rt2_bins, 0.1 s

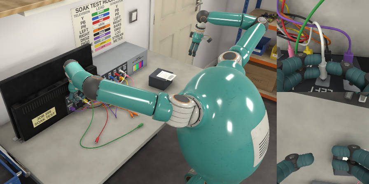R 344 -400 1052, 10 2 -99, -25 97 -1, 26, tips 0 -22 130, 12 21 131, -12 21 130. L 649 240 931, 13 -19 -97, 5 98 -18, 5, tips 0 12 128, 12 -9 130, -12 -10 130. Base. Camera -318 931 1785, 52 -63 -57, -77 -64 1

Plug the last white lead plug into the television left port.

0 128 128 128 128 128 128 202 128 128 128 128 128 128 128 128 128 130 128 127 128 128 128 255 128 128 128 128 128 128 128 128 128 128 128 128
